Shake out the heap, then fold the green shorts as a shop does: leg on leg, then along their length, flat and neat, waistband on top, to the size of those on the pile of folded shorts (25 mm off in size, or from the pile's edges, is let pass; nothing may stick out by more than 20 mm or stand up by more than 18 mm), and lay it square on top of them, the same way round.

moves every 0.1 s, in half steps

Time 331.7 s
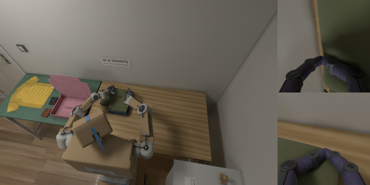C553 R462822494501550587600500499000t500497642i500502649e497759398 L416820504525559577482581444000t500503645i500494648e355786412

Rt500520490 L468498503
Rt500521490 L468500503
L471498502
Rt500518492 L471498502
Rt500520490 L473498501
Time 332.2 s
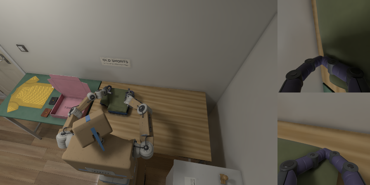C553 R462822494501550587600500499000t500497642i500502649e497759398 L408820506525559577482581444000t500503645i500494648e350787411

Rt500520491 L477498503
Rt500521490 L481500502
L482500501
Rt500518492 L485500500
Rt500520490 L489500499
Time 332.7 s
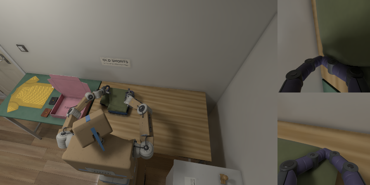C553 R462822494501550587600500499000t500497642i500502649e497759398 L404821506525559577482581444000t500503645i500494648e347787411

Rt500521490
L499498497
Rt500518492
Rt500520490 L501498498
Rt500520491
Rt500521490
hold
Rt500518492
Rt500520490
Rt500521490
hold
Rt500518492
Rt500520490
Rt500520491
Rt500521490
hold
Rt500518492 L501492498
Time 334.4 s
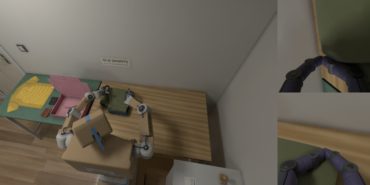C553 R462822494501550587600500499000t500497642i500502649e497759398 L403821506525559577481581444000t500503645i500494648e346786411

Rt500520490 L502488496e500490504
Rt500521490 L504484495
L506480492
Rt500518492 L510476487
R502502495t500520490 L516474483
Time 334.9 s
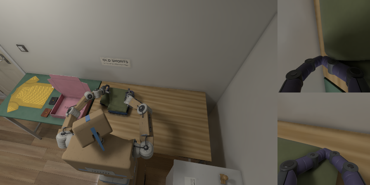C553 R462822494501550587600500499000t500497642i500502649e497759398 L404817505525559577481581444000t500503645i500494648e346785411

Rt500520491 L524476476
Rt500521490 L530476468500502500500
L538480460
Rt500518492 L543484454
Rt500520490 L545492455t500502501i500501499
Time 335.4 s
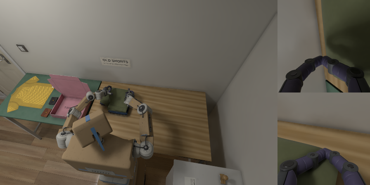C553 R462822494501550587600500499000t500497642i500502649e498759398 L413812496526559577481581444000t500503645i500494648e348787411

R502504496t500521490 L543500454t500503501
L539508458t500502500
Rt500518492 L533512467t500498498i500505497
Rt500520490 L525518474t500498498
Rt500520491 L517520482t500497498i500506497
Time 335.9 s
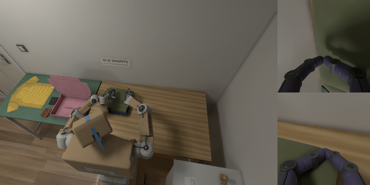C553 R462822494501550587600500499000t500497642i500502649e497759398 L422815487526559577481581444000t500506646i500493648e352791409

Rt500521490 L509518489
L506518492e496498500
Rt500518492 L502516495t500496499i500509497
Rt500520490 L501512498t500486494i500523489
Rt500521489 L498508499t500475486i500538475
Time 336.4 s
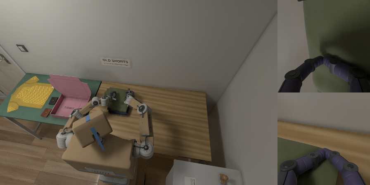C553 R462822494501550587600500499000t500497642i500502649e497759398 L423820486526559577481581444000t500506646i500494648e351792409

Rt500521490 L496502498t500469479i500545463
Rt500518492 L491500500t500470480
Rt500520490 L486498502
Rt500520491 L481498502i500546463
Rt500521490 L477498503
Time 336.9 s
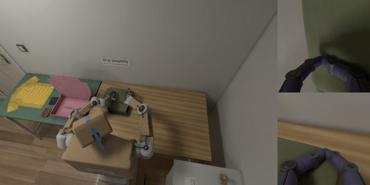C553 R462822494501550587600500499000t500497642i500502649e497759398 L420820486526559576481581444000t500503645i500494648e348792408

L472498503
Rt500518492 L470500504
Rt500520490 L467498505
Rt500521489 L467498505
Rt500521490 L467498505
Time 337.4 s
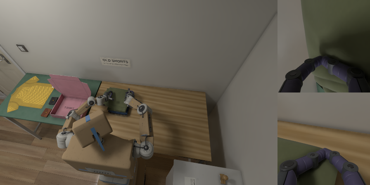C553 R462822494501550587600500499000t500497642i500502649e497759398 L413821488526559576481581444000t500503645i500494648e344792407

Rt500518492 L468498503
Rt500520490 L470500504
Rt500520491 L474498504
Rt500521490 L479498502
L484498501e485492500
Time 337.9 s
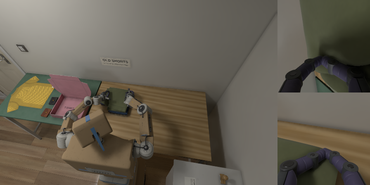C553 R462822494501550587600500499000t500497642i500502649e497759398 L405821489526559576481581444000t500503645i500494648e338792406

Rt500518492 L488496501
Rt500520490 L494496499
Rt500521489 L499496497
Rt500521490
Rt500518492
Rt500520490
Rt500520491
Rt500521490
hold
Rt500518492
Rt500520490
Rt500521489
Rt500521490
Rt500518492
Rt500520490
Rt500520491
Rt500521490
hold
Rt500518492
Rt500520490
Rt500521489
Rt500521490
Rt500518492
Rt500520490
Rt500520491
Rt500521490 L503494499
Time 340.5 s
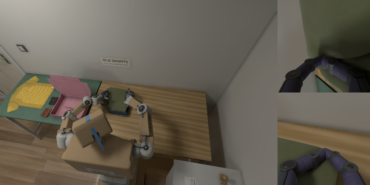C553 R462822494501550587600500499000t500497642i500502649e497759398 L403821489526559576481581444000t500503645i500494648e336791406

L503490497
Rt500518492 L504484495
Rt500520490 L505482494
Rt500521489 L509480491
Rt500521490 L512478488
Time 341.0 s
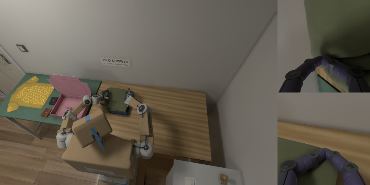C553 R462822494501550587600500499000t500497642i500502649e497759398 L405817488526559577481581444000t500503645i500494648e337790406

Rt500518492 L519476482
Rt500520490 L527476475
Rt500520491 L536478468
Rt500521490 L541484464t500490494i500521488
L545490459t500493496i500516491
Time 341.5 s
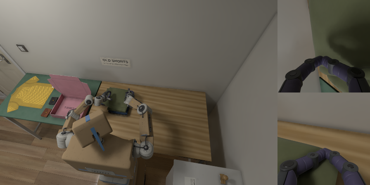C553 R462822494501550587600500499000t500497642i500502649e497759398 L413812481526559577481581444000t500504645i500494648e344791408

Rt500518492 L545496459t500496497i500512493
Rt500520490 L542504462t500496498i500509495
Rt500521490 L535510467t500499499i500504498
L528516473t500499499i500504498
Rt500518492 L522518481t500499499
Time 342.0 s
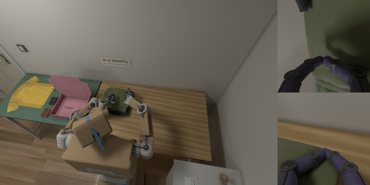C553 R462822494501550587600500499000t500497642i500502649e497759398 L422816473526559577481581444000t500506645i500493647e351795407

Rt500520490 L515518487t500499499
Rt500521489 L506516492
Rt500521490 L502514496t500497499i500508497
Rt500518492 L501512498t500486494i500524488
Rt500520490 L501508498t500475486i500538474
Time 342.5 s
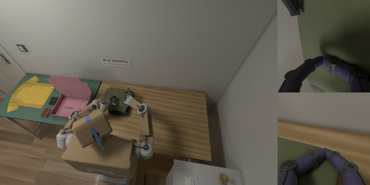C553 R462822494501550587600500499000t500497642i500502649e497759398 L423820472526559577481581444000t500505645i500495647e349796406

Rt500520491 L499504497t500470480i500544464
Rt500521490 L494500499i500544464
L488500501t500472481i500545464
Rt500518492 L484500501e479490503
Rt500520491 L479498502
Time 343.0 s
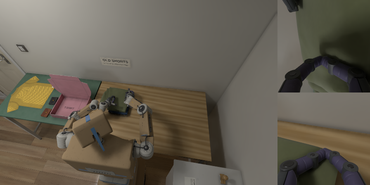C553 R462822494501550587600500499000t500497642i500502649e497759398 L421821472526559576481581444000t500503644i500494647e348795406

Rt500521490 L475498502t500472482i500546464
L472500503502500501500
Rt500518492 L471500502
Rt500520491 L470498504i500547463
Rt500521490 L470498504
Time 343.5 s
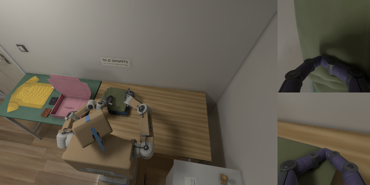C553 R462822494501550587600500499000t500497642i500502649e497759398 L414821474526559577481581444000t500502644i500493648e342795405

L468498503
Rt500520490 L470498504
Rt500520491 L475498502
Rt500521490 L477498503
Rt500518492 L482498501
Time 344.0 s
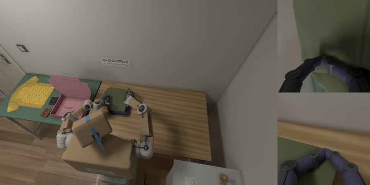C553 R462822494501550587600500499000t500497642i500502649e497759398 L407821475526559577481581444000t500502644i500493648e336794404

Rt500520490 L487498500
Rt500521489 L494496499
Rt500521490 L496496498
Rt500518492
Rt500520490
Rt500520491
Rt500521490
hold
Rt500518492
Rt500520491
Rt500521490
hold
Rt500520490
Rt500520491
Rt500521490
Rt500518492
Rt500520490
Rt500521489
Rt500521490
Rt500518492
Rt500520490
Rt500521489
Rt500521490
Rt500518492
Rt500520490
Rt500521489
Rt500521490
Rt500518492
Rt500520490
Rt500521489
Rt500521490
Rt500518492
Rt500520490
Rt500521489
Rt500521490
Rt500518492
Rt500520490
Rt500521489
Rt500521490
Rt500518492
Rt500520490
Rt500521489
Rt500521490
Rt500518492
Rt500520490
Rt500521489
Rt500521490
Rt500518492
Rt500520490
Rt500521489
Rt500521490
Rt500518492
Rt500520490
Rt500521489
Rt500521490
Rt500518492
Rt500520490
Rt500521489
Rt500521490
Rt500518492
Rt500520490
Rt500521489
Rt500521490
Rt500518492
Rt500520490
Rt500521489
Rt500521490
Rt500518492
Rt500520490
Rt500521489
Rt500521490
Rt500518492
Rt500520490
Rt500521489
Rt500521490
Rt500518492
Rt500520490
Rt500521489
Rt500521490
Rt500518492
Rt500520490
Rt500521489
Rt500521490
Rt500518492
Rt500520490
Rt500521489
Rt500521490
Rt500518492
Rt500520490
Rt500521489
Rt500521490
Rt500518492
Rt500520490
Rt500521489
Rt500521490
Rt500518492
Rt500520490
Rt500521489
Rt500521490
Rt500518492
Rt500520490
Rt500521489
Rt500521490
Rt500518492
Rt500520490 L501496498
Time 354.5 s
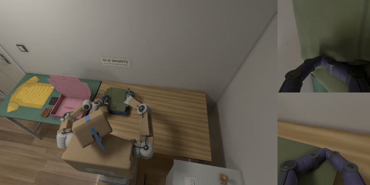C553 R462822494501550587600500499000t500497642i500502649e497759398 L405821475526559577481581444000t500502644i500493648e334794403

Rt500521489 L501492498498500499500e506492507
Rt500521490 L503486497496500500500e512488512
Rt500518492 L503480497495500502500e524488515
Rt500520490 L504476495492500503500
Rt500521489 L506470492489500504500
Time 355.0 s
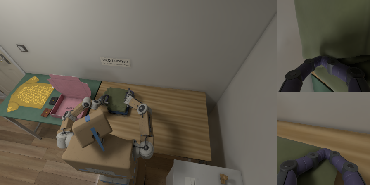C553 R462822494501550587600500499000t500497642i500502649e497759398 L406817475525563574480578440000t500502644i500493648e340790407

Rt500521490 L512462488489502506500e535446538
Rt500518492 L517460482487502505500e516396547
Rt500520490 L515458476484500506500e508362545
Rt500521489 L513458471481498507500t500491495i500520488e515358533
Rt500521490 L515460467481498507500t500494497i500516492e524378520
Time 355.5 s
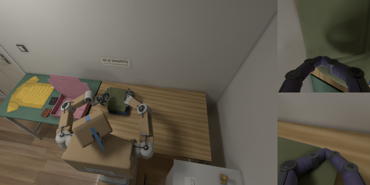C553 R462822494501550587600500499000t500497642i500502649e497759398 L409808470523571566477570432000t500503645i500493648e342765416

Rt500518492 L518462464484500506500t500496497i500513493e527400508
Rt500520490 L520466465487500505500t500496497i500512494e528416502
Rt500521489 L519472469488500503500t500500499i500504497e527434499
Rt500521490 L515478472489500504500e521450497
Rt500518492 L513482477492500503500t500499499e519468498
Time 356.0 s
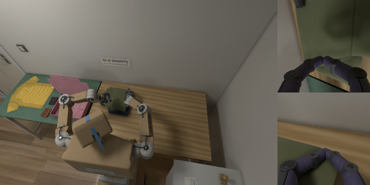C553 R462822494501550587600500499000t500497642i500502649e497759398 L413801462520579558475561425000t500506645i500493647e348744416

Rt500520490 L512488483495500502500e516482499
Rt500521489 L507492490t500499499e507490499
Rt500521490
Rt500518492
Rt500520490
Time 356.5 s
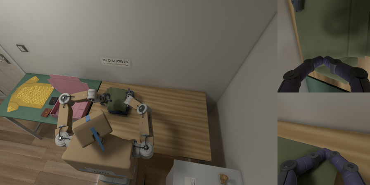C553 R462822494501550587600500499000t500497642i500502649e497759398 L414800460519581556474559424000t500506644i500493647e350741416

Rt500521489
Rt500521490
Rt500518492
Rt500520490
Rt500521489
Rt500521490
Rt500518492 L502498496
Rt500520490 L502502495
Rt500521489 L502506492e498498499
Rt500521490 L501512487e496494498
Rt500518492 L500516485e498496499
Rt500520490 L500524485e500500500
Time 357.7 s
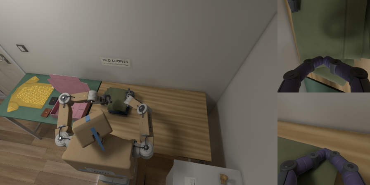C553 R462822494501550587600500499000t500497642i500502649e497759398 L414803458519581556474559424000t500506644i500493647e350740416

Rt500521489 L499532482e500500500
Rt500521490 L500536485e504498500
Rt500518492 L501534489e506500501
Rt500520490 L500532491497500501500e505508502
Rt500521489 L501526494
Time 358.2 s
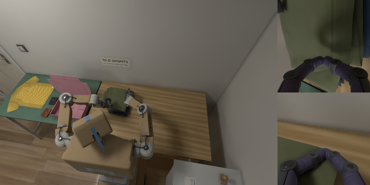C553 R462822494501550587600500499000t500497642i500502649e497759398 L414813455518581556474559423000t500506644i500493647e351740416

Rt500521490 L502520496
Rt500518492 L500516496
Rt500520490
Rt500521489 L501500498
Rt500521490 Lt500493497i500515494
Rt500518492 Lt500481490i500531482
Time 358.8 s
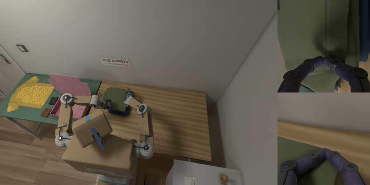C553 R462822494501550587600500499000t500497642i500502649e497759398 L414817454518581555474558423000t500506644i500494647e351743416

Rt500520490 Lt500471482i500543467
Rt500521489 Lt500471481i500543465
Rt500521490 L502498496t500471481i500544465
Rt500518492 L502502496t500472482
Rt500520490 L501506498t500475483i500539469
Rt500521489 L501506498t500482488i500532477
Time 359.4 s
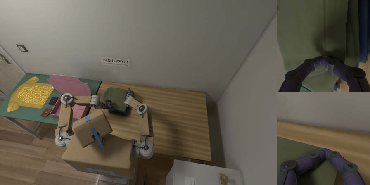C553 R462822494501550587600500499000t500497642i500502649e497759398 L414818454518581555474558423000t500503644i500494647e351744417

Rt500521490 L501506498t500481489i500535477
Rt500518492 L502506496t500473482i500545465
Rt500520490 L501506498
Rt500521489 L501506498
Rt500521490 L501508498t500473482i500545464
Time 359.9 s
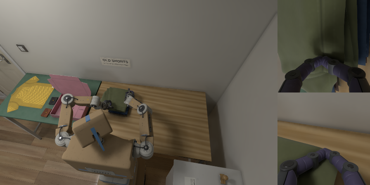C553 R462822494501550587600500499000t500497642i500502649e497759398 L414820454519581555474558423000t500503644i500494647e351745417

Rt500518492 L502508496i500546464
Rt500520490 L502506496t500472482
Rt500521489 L501506498
Rt500521490 L501506498i500547463
Rt500518492 L501496498
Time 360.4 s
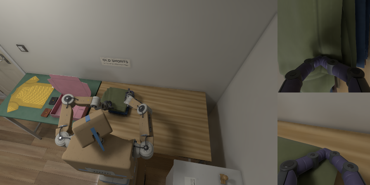C553 R462822494501550587600500499000t500497642i500502649e497759398 L414822454519581555474558423000t500501643i500493648e351747417

Rt500520490
Rt500521489
Rt500521490
Rt500518492
Rt500520490
Rt500521489
Rt500521490
Rt500518492
Rt500520490
Rt500521489
Rt500521490
Rt500518492
Rt500520490
Rt500521489
Rt500521490
Rt500518492
Rt500520490
Rt500521489
Rt500521490
Rt500518492
Rt500520490
Rt500521489
Rt500521490
Rt500518492
Rt500520490
Rt500521489
Rt500521490
Rt500518492
Rt500520490
Rt500521489
Rt500521490
Rt500518492
Rt500520490
Rt500521489
Rt500521490
Rt500518492
Rt500520490
Rt500521489
Rt500521490
Rt500518492
Rt500520490
Rt500517492
Rt500520490
Rt500521489
Rt500521490
Rt500518492
Rt500520490
Rt500521489
Rt500521490
Rt500518492
Rt500520490
Rt500521489
Rt500521490 L502498496
Rt500518492 L502498492
Rt500520490 L502498490
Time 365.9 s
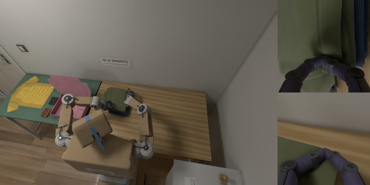C553 R462822494501550587600500499000t500497642i500502649e497759398 L414822454519581555474558423000t500502644i500493648e351746417

Rt500521489 L501498487
Rt500521490 L500498485
Rt500518492 L501498483
Rt500520490 L502498486
Rt500521489 L501498487
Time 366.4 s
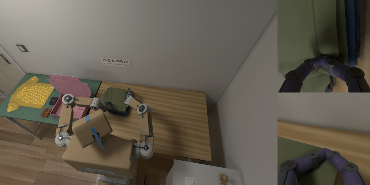C553 R462822494501550587600500499000t500497642i500502649e497759398 L414822451519581555474558423000t500502644i500493648e352746417

Rt500521490 L501498489
Rt500518492 L502498492
Rt500520490
Rt500521489
Rt500521490
Rt500518492
Rt500520490
Rt500521489
Rt500521490
Rt500518492
Rt500520490
Rt500521489
Rt500521490
Rt500518492
Rt500520490
Rt500521489
Rt500521490
Rt500518492
Rt500520490
Rt500521489
Rt500521490
Rt500518492
Rt500520490
Rt500521489
Rt500521490
Rt500518492
Rt500520490
Rt500521489
Rt500521490
Rt500518492
Rt500520490
Rt500521489
Rt500521490
Rt500518492
Rt500520490
Rt500521489
Rt500521490
Rt500518492
Rt500520490
Rt500521489
Rt500521490
Rt500518492
Rt500520490
Rt500521489
Rt500521490
Rt500518492
Rt500520490
Rt500517492
Rt500520490
Rt500521489
Rt500521490
Rt500518492
Rt500520490
Rt500521489 L502498496
Rt500521490 L501498494
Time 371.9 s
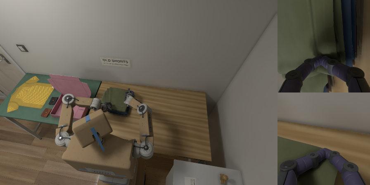C553 R462822494501550587600500499000t500497642i500502649e497759398 L414822450519581555474558423000t500502644i500493648e353746417

Rt500518492 L502498492
Rt500520490 L500498491e498518504
Rt500521489 L501498489e496534505
Rt500521490 L501500489e496538505
Rt500518492 L500500491e497534503
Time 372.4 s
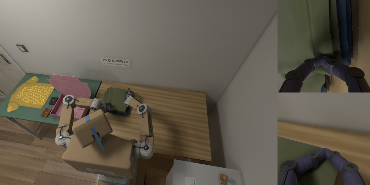C553 R462822494501550587600500499000t500497642i500502649e497759398 L414822447519581555474558423000t500502644i500493648e352753418

Rt500520490 Le500526500
Rt500521489 L501492498
Rt501521490 L501486498
Rt500518492 L500476500
Rt500520490 L500470500500502500500
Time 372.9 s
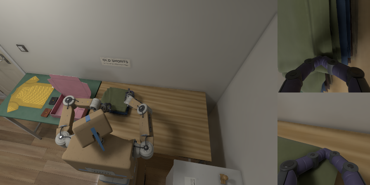C553 R462822494501550587600500499000t500497642i500502649e497759398 L414820447519581555474558423000t500502644i500493648e352753418

Rt501521489 L499464502e493470497
Rt501521490 L498462504e497466497
Rt500518492 L500460504e495470496
Rt500520490 L499462502e494470495
Rt501521489 L497468501t500488494i500525485
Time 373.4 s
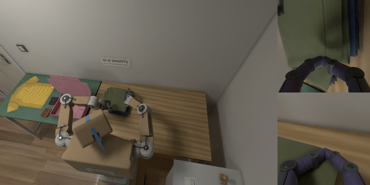C553 R462822494501550587600500499000t500497642i500502649e497759398 L413810449519581555473558423000t500502644i500493648e350744417

Rt501521490 L497474501500498500500
Rt500518492 L499480502t500490495i500521488
Rt501520490 L499486502t500493496i500516491
Rt501521489 L500492500502500501500t500495497i500513493
Rt501521490 Lt500498498i500510495
